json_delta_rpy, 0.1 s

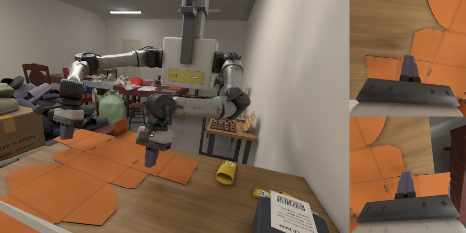R 633 -306 52, 24 -1 -97, -10 -99 -1, 0. L 671 54 53, 24 -3 -97, -11 -99 0, 0. Base. Camera 1108 239 351, -92 -25 -30, -29 95 8

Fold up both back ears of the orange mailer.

{"right": {"position": {"x": 1.4, "y": -0.6, "z": -1.0}}, "left": {"position": {"x": 1.7, "y": -0.1, "z": -0.3}}}
